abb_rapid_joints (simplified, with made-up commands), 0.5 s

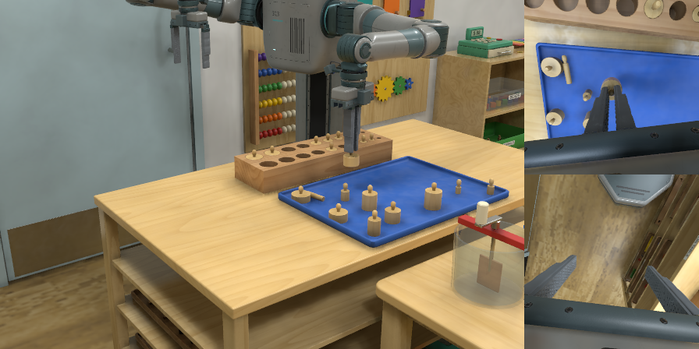R joints 104 32 -84 114 -74 97 -96, 511 -109 1017, 0 0 -100, 0 100 0, 128. L joints 89 68 -86 78 -92 93 -80, 605 596 888, 0 1 -100, -100 1 0, 11. Torso joints 621. Base. Camera 1992 1497 1432, -70 -62 -35, -66 76 -1
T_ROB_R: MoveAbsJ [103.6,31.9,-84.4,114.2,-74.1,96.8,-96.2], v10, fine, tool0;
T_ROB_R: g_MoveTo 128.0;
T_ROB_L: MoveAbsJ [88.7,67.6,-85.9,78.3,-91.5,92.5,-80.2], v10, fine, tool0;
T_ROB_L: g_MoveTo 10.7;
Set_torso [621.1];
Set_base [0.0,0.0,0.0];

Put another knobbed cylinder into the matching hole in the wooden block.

T_ROB_R: MoveAbsJ [103.4,31.9,-84.5,114.4,-74.4,96.6,-96.1], v10, fine, tool0;
T_ROB_L: MoveAbsJ [89.5,63.2,-85.3,92.6,-90.0,94.0,-61.5], v300, fine, tool0;
T_ROB_L: g_MoveTo 0.5;
Set_torso [623.8];
